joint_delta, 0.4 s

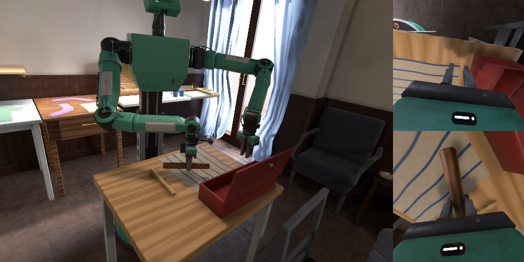R joints 48 10 -70 83 -132 94 -9, 551 29 73, 0 0 -100, 96 -29 0, 29. L joints 89 52 -124 97 -97 56 -29, 555 351 92, 1 0 -100, 97 24 1, 24. Torso joints 821. Base. Camera 1326 -336 605, -83 42 -38, 41 91 9

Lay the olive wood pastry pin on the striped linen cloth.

R515427458460500489385471 B500500500
